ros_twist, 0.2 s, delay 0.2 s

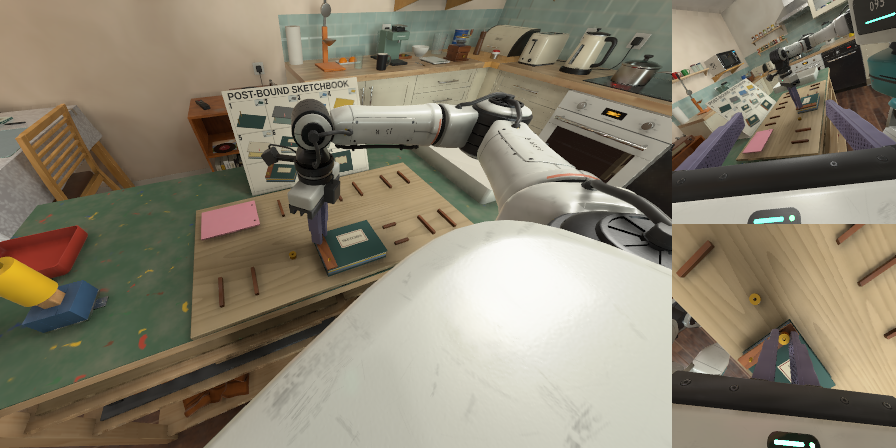R 406 -276 58, 1 0 -100, 38 -92 0, 17. L 439 195 251, -4 -100 -7, -96 6 -27, 128. Base. Head -45 46. Camera 127 -57 461, 49 -49 -72, -70 -71 0

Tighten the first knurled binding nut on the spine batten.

right_twist: {linear: {x: 0.001, y: 0.000, z: -0.002}, angular: {x: -0.02, y: 0.01, z: -2.05}}
right_gripper: {position: 0.000}
left_twist: {linear: {x: 0.000, y: 0.000, z: 0.000}, angular: {x: 0.00, y: 0.00, z: 0.00}}
left_gripper: {position: 0.128}
cmd_vel: {linear: {x: 0.000, y: 0.000}, angular: {z: 0.00}}
head: {pan: 0.00, tilt: 0.00}
